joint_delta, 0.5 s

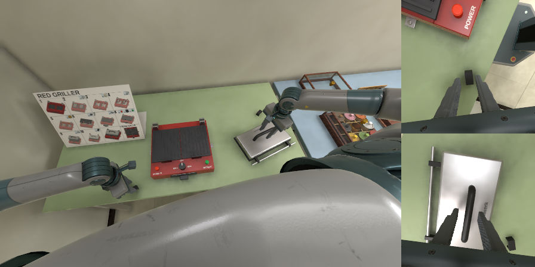R joints 30 77 -66 116 -117 65 124, 388 -473 71, 0 0 -100, 99 13 0, 44. L joints 53 52 -101 132 45 -77 15, 339 236 54, 0 0 -100, -95 -31 0, 34. Torso joints 933. Base. Camera 117 -22 780, 46 -15 -87, -32 -95 0

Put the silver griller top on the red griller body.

R508510507514512512496456 B500500500
